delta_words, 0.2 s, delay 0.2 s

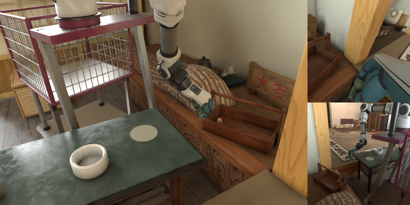R 174 484 794, 17 96 23, 80 0 -60, 19, tips 16 30 124, 21 64 125, 4 63 126, -12 58 121. Camera 1002, -3 48 88, 100 6 0

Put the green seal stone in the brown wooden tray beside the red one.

R right 89 down 33 away 36 ccw 8 close 14t500516495i499489497m500491496r500500500
